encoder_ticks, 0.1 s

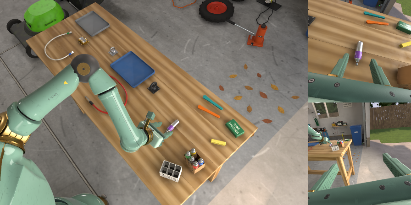R joints 13 45 43 98 -97 103 -93, 458 -450 223, 63 76 -14, 77 -62 13, 110. L joints -54 142 32 110 -156 83 109, 575 369 58, 52 53 -67, 71 -70 0, 52. Torso joints 253. Camera 617 -77 971, -8 53 -84, 100 3 -8
2191,2558,2534,3159,939,3222,989,110,1439,3664,2416,3300,273,2991,3286,52,253

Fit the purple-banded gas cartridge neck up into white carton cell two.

2191,2558,2534,3158,939,3222,989,110,1440,3662,2416,3302,272,2990,3286,52,253
